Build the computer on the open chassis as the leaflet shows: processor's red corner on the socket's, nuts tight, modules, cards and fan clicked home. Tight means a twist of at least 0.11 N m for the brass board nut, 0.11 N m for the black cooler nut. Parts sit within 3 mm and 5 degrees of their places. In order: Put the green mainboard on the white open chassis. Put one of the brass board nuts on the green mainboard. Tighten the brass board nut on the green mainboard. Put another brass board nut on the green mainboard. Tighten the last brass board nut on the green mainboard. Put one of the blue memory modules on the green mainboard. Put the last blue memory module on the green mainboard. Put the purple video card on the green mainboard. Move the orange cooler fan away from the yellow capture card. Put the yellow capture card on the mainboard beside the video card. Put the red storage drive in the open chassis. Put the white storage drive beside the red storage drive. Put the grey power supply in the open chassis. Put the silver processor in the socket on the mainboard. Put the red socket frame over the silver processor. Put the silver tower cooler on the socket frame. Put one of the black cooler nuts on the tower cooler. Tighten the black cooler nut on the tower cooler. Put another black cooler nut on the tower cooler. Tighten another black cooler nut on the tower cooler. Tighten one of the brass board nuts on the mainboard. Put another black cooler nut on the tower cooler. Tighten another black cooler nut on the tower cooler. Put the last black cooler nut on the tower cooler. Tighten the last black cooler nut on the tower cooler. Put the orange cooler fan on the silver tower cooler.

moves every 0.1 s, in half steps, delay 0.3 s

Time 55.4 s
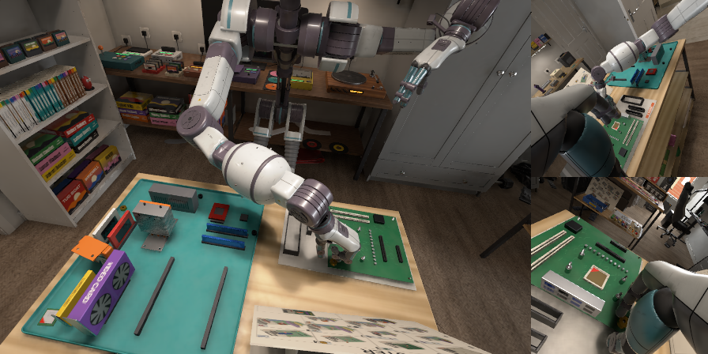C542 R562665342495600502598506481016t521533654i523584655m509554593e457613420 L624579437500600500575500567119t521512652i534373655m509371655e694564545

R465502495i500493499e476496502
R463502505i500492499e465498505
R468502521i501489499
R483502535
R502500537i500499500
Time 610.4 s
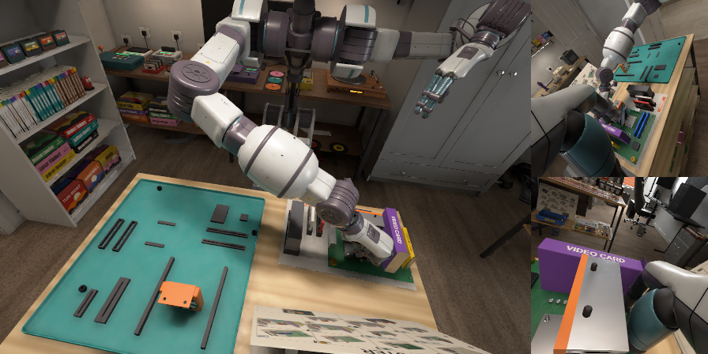C542 R585662343510598516587499451000t520547652i524576655m509556579e461571395 L635579423500600500575500567119t521512652i534373655m509371655e705564531

Rt504509497i501491497
Rt499500500i501500500
Rt499500500i500501500
Rt500499500
Ri499500500
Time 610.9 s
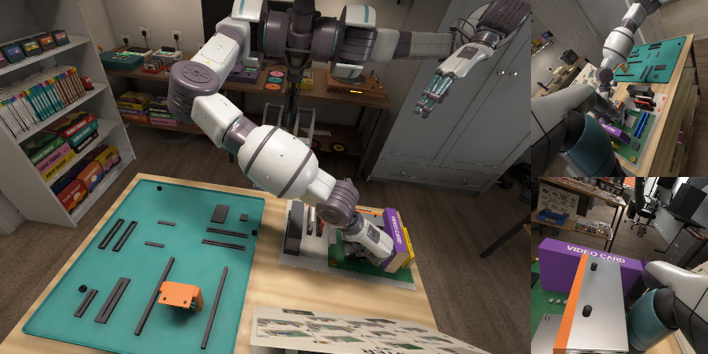C542 R585662343510598516587499451000t522546652i524577655m509556579e461571395 L634579423500600500575500567119t521512652i534373655m509371655e705564531

Rt501499500i500501500
Rt501495500i499505500m500500501
Rt501488500i499508499m500499506
Rt501486500i499506499m500500507
Rt500487501i499502500m500500507
Rt500491501i500498501m499500507
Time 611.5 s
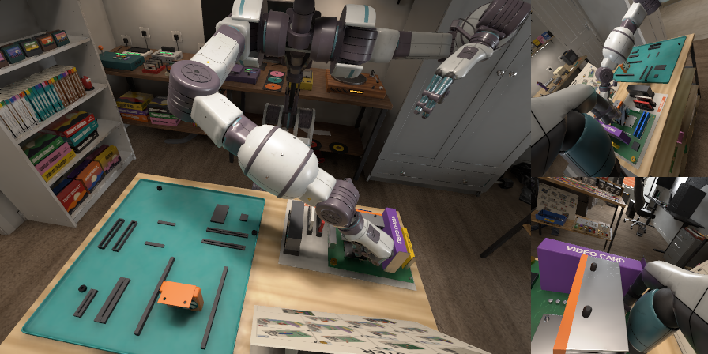C542 R585662343510598516587499451008t522540652i523583655m509555580e461570395 L634579423500600500575500567119t521512652i534373655m509371655e705564531

Rm499499506
Rt499497500i500498500
Rt499499500m500500503
R500502500500496500500t499500500
R498500501499490498500t499502501
